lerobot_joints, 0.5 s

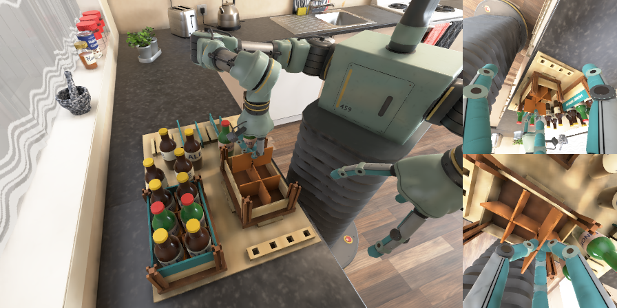R joints 100 38 -85 121 -118 117 -22, 407 -143 151, 1 0 -100, -40 -92 -1, 0, tips 0 -10 146, 5 4 145, -4 4 146. L joints 98 49 -67 117 -105 115 70, 409 165 242, 3 -34 -94, 83 53 -17, 142, tips 0 82 147, 71 -41 147, -71 -40 147. Torso joints 376. Base. Camera 743 155 607, -45 -53 -72, -75 66 -2
{"right_j1.pos": 99.8, "right_j2.pos": 37.8, "right_j3.pos": -84.7, "right_j4.pos": 121.2, "right_j5.pos": -117.7, "right_j6.pos": 117.0, "right_j7.pos": -21.6, "right_grip.pos": 0, "right_thumb_x.pos": 0.0, "right_thumb_y.pos": -10.3, "right_thumb_z.pos": 146.1, "right_index_x.pos": 5.5, "right_index_y.pos": 4.3, "right_index_z.pos": 145.3, "right_middle_x.pos": -4.3, "right_middle_y.pos": 4.3, "right_middle_z.pos": 145.6, "left_j1.pos": 98.2, "left_j2.pos": 49.3, "left_j3.pos": -67.0, "left_j4.pos": 116.8, "left_j5.pos": -104.8, "left_j6.pos": 114.9, "left_j7.pos": 69.7, "left_grip.pos": 100, "left_thumb_x.pos": 0.0, "left_thumb_y.pos": 82.4, "left_thumb_z.pos": 146.9, "left_index_x.pos": 70.7, "left_index_y.pos": -40.7, "left_index_z.pos": 146.6, "left_middle_x.pos": -70.6, "left_middle_y.pos": -40.5, "left_middle_z.pos": 146.9, "t1.pos": 375.8, "forward.pos": 0.0, "left.pos": 0.0, "turn_left.pos": 0.0}

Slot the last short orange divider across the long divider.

{"right_j1.pos": 96.3, "right_j2.pos": 38.1, "right_j3.pos": -86.2, "right_j4.pos": 122.5, "right_j5.pos": -120.5, "right_j6.pos": 114.4, "right_j7.pos": -19.7, "right_grip.pos": 25, "right_thumb_x.pos": 0.0, "right_thumb_y.pos": 17.4, "right_thumb_z.pos": 126.9, "right_index_x.pos": -25.7, "right_index_y.pos": -14.7, "right_index_z.pos": 115.6, "right_middle_x.pos": 26.2, "right_middle_y.pos": -14.7, "right_middle_z.pos": 115.2, "left_j1.pos": 98.2, "left_j2.pos": 49.2, "left_j3.pos": -67.0, "left_j4.pos": 116.8, "left_j5.pos": -104.9, "left_j6.pos": 114.9, "left_j7.pos": 69.6, "left_grip.pos": 100, "left_thumb_x.pos": 0.0, "left_thumb_y.pos": 82.3, "left_thumb_z.pos": 146.9, "left_index_x.pos": 71.4, "left_index_y.pos": -40.8, "left_index_z.pos": 146.9, "left_middle_x.pos": -71.0, "left_middle_y.pos": -40.6, "left_middle_z.pos": 146.7, "t1.pos": 375.7, "forward.pos": 0.0, "left.pos": 0.2, "turn_left.pos": 0.0}
